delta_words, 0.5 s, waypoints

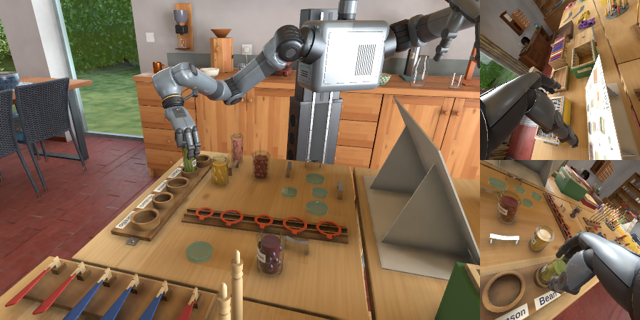R -158 361 867, 0 100 0, 49 0 -87, 48, tips 17 13 124, 26 78 125, 6 78 125, -13 41 58. L 474 74 685, 0 100 0, -25 0 97, 96, tips 17 13 122, 29 -106 123, 6 -107 125, -18 -107 121. Base. Camera 458, 0 41 91, 100 0 0

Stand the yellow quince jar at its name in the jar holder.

R right 7 up 135 near 2 ccw 4 open 26t500488500i501514500m500514500r500499507 L right 0 B500500500
